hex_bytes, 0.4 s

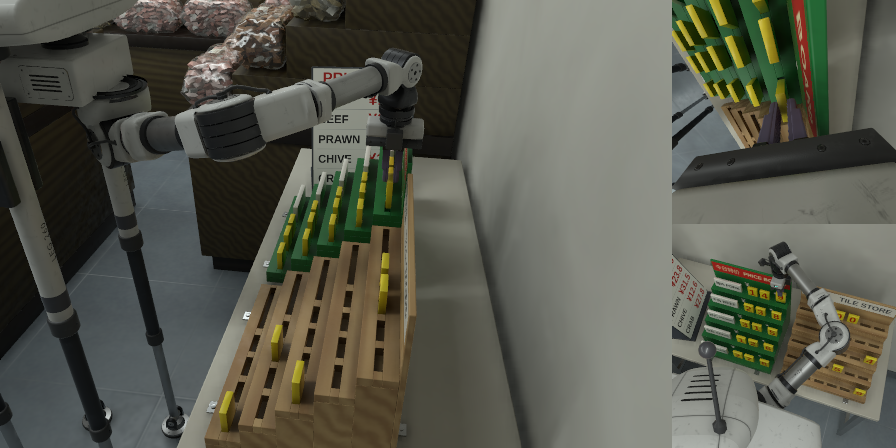R 131 493 967, 1 100 0, 99 -1 -11, 11. Base. Camera 783, 2 54 84, 100 -3 0

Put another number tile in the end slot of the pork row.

8057F58DC800800800FFF800800800
